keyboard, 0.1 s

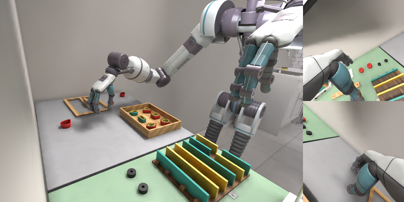R -215 328 762, 1 100 -1, -62 0 -78, 54, tips 21 21 153, 34 95 154, 9 95 155. L 228 83 344, 0 100 0, 78 0 63, 119, tips 22 14 152, 30 -130 154, 6 -130 154. Base. Camera 416, 2 34 94, 100 -7 0

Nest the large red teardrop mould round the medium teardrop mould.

R> a15 r1 s4 i1 e4
